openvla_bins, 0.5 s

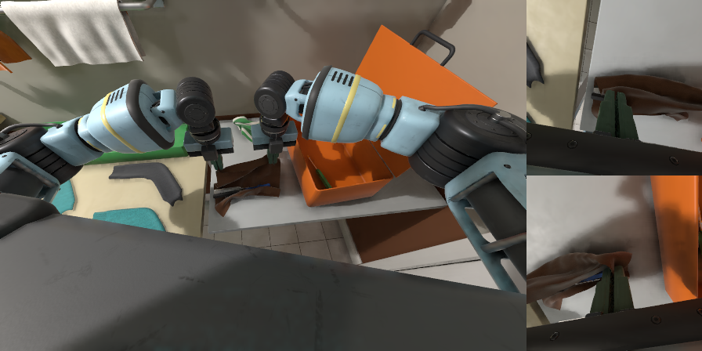R 28 -51 532, 1 54 84, 99 -12 6, 3. L -133 -31 520, 0 54 84, 99 -11 7, 2. Base. Head 9 57. Camera 1308, 0 -54 -84

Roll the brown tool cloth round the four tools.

123 109 161 141 127 129 0 124 108 160 140 127 129 0 128 128 128 128 128
